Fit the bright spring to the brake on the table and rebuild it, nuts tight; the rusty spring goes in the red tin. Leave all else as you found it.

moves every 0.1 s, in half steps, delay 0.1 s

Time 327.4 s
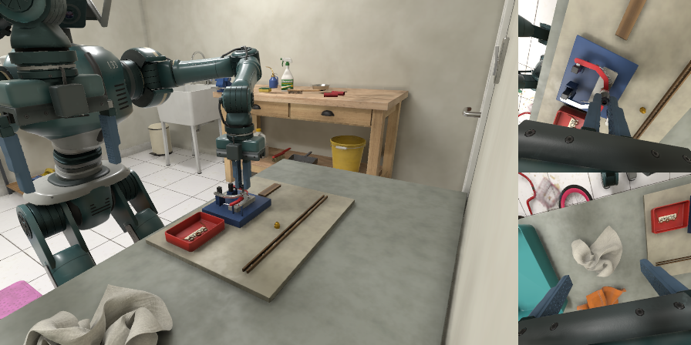C522 R437542356500600500554500584110e364497345 L489583434500600500592500461012e492513508

L500510500
L500508500
L500506500
hold
hold
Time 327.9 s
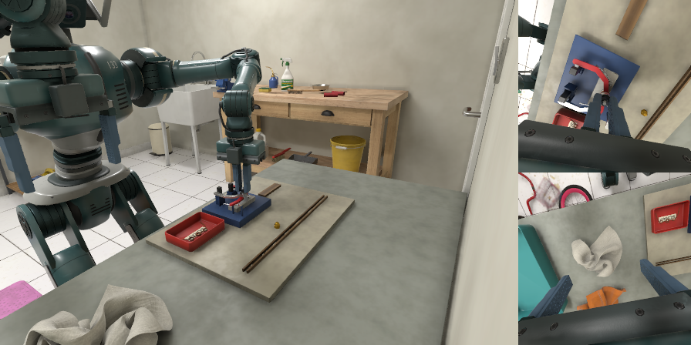C522 R437542356500600500554500584110e364497345 L489586434500600500592500461012e492514508

L500504500500546500500
L500504500500594500500
L500504500501610502500
L500504500501610502500e500500497
L500504500498612501500
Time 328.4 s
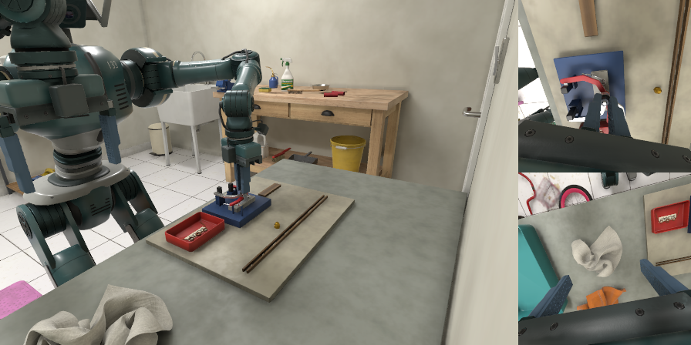C522 R437542356500600500554500584110e364497345 L489586434500600500550500414012e492515508

L500504500498612501500
L500504500500610500500
L500504500500610500500
L500504500501610502500
L500504500501610502500e500502500
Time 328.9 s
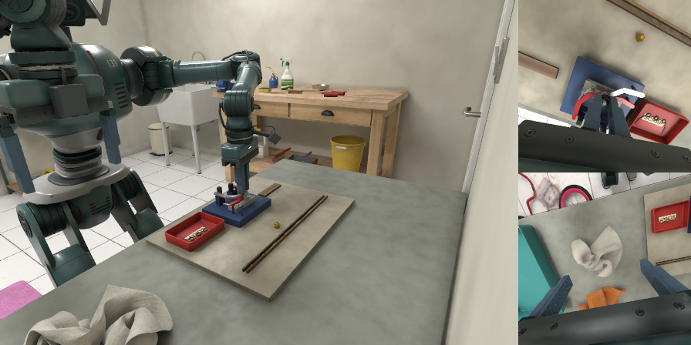C522 R437542356499600500554500584110e364497345 L489586434500600500451500413012e492516508

L500504500500612500500
L500504500500612500500
L500504500500610503500
L500504500500610503500e500500500
L500504500500610500500
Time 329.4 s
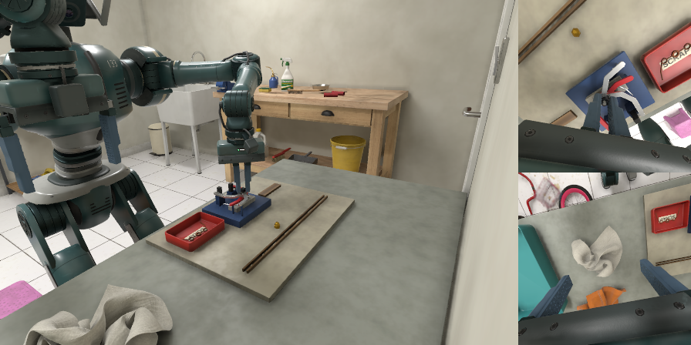C522 R437542356500600500554500584110e364497345 L489586434500600500400500499012e492517508

L500504500500610500500
L498504501501610502500
L498504501501610502500
L498504501501612502500
L500504500501612502500e500500500
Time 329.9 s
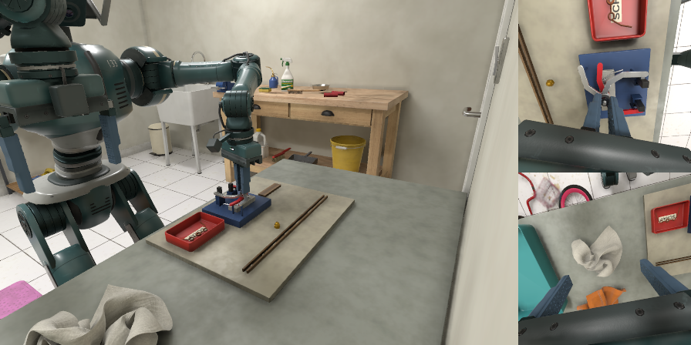C522 R437542356500600500554500584110e364497345 L489586434501600500439500579012e492517508

L500504500500610503500
L500504500501610502500
L500504500501610502500
L500504500500610500500
L500504500498610501500e500500500
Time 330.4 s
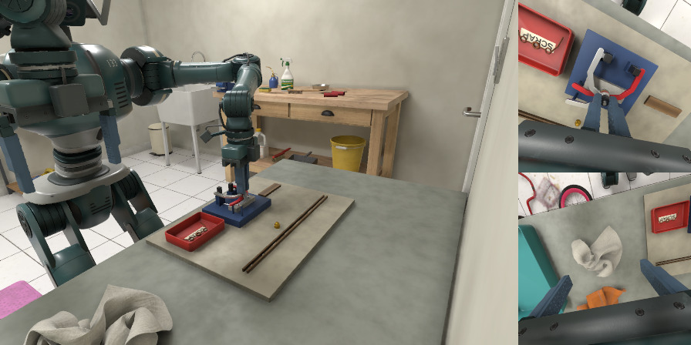C522 R437542356500600500554500584110e364497345 L489586434500600500547500588012e492517508

L500504500500604503500
L500504500501566502500
hold
L500504500500504500500
hold
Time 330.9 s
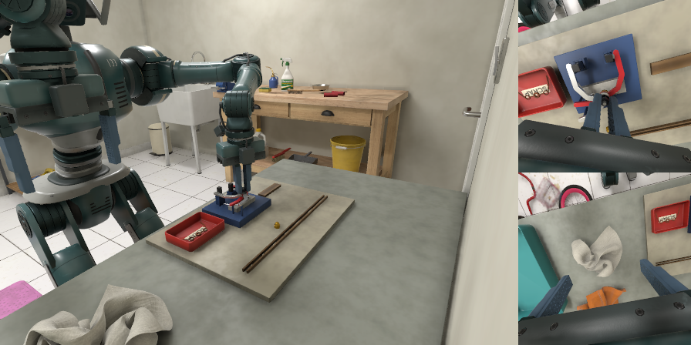C522 R437542356500600500554500584110e364496345 L489586434500600500589500546012e492517508

L500500500
hold
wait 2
L500500500500500500510
L500500500500500500508
hold
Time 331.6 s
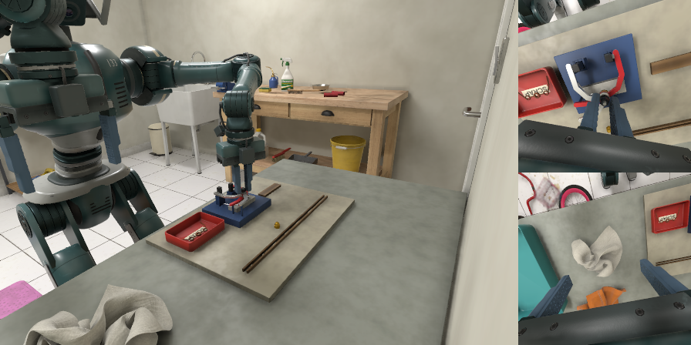C522 R437542356499600500554500584110e364496345 L489586434500600500589500545021e492517509

hold
L500500500500496500500
L500498500500460500500
L500498500500414500500
L500498500500390500500
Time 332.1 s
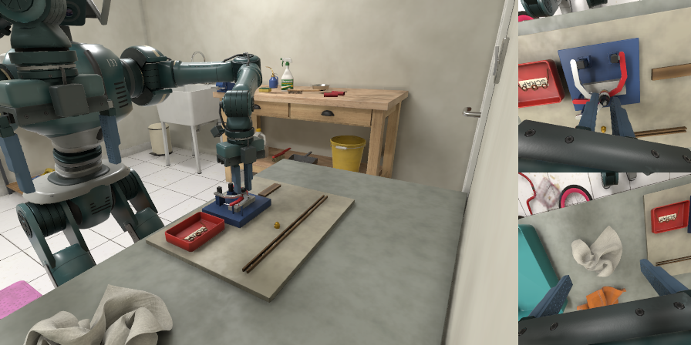C522 R437542356499600500554500584110e364496345 L489586434500600500577500563020e492517509

L500498500500386500500
L500500500502386499500e500496500
L500502500502384499500
L500500500499384498500
L500500500499384498500e500496503
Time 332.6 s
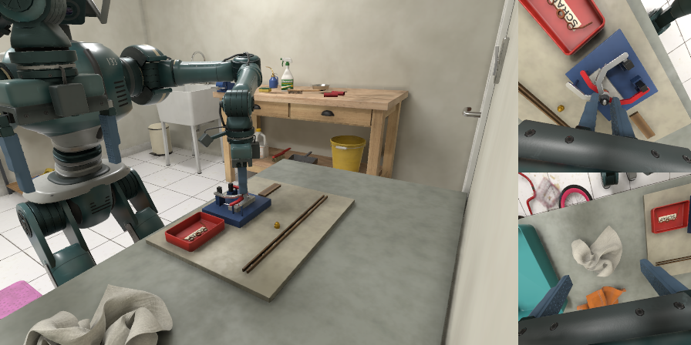C522 R437542356499600500554500584110e364496345 L489586434500600500480500598020e492517508

L500500500500384500500
L499500498500386500500
L500498500500386500500
L500500500502384499500
L500500500502384499500e499490496
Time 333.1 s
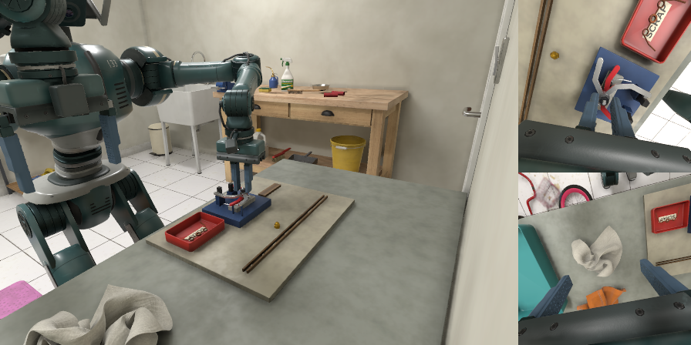C522 R437542356500600500554500584110e364497345 L489585434500600500404500528020e492517509

L500500500500384500500
L500500500499384498500
L500500500499386498500
L500500500500386500500
L500500500500384500500
